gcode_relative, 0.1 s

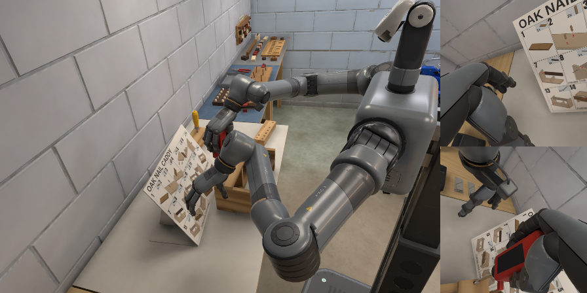R 528 151 313, 4 9 -99, 36 93 10, 33, tips 0 18 121, 25 63 123, 6 72 124, -14 68 122. L 482 320 231, 0 0 -100, -65 -76 0, 96, tips 16 10 123, 29 -102 125, 6 -104 124, -18 -104 121. Base. Camera 53 839 892, 47 -68 -57, -85 -52 -8

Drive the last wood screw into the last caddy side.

T1 G91 G1 X0.0 Y0.0 Z0.0 A0.0 B0.0 C0.0 S17.4
T2 G91 G1 X0.0 Y0.0 Z0.0 A0.0 B0.0 C0.0 S95.9
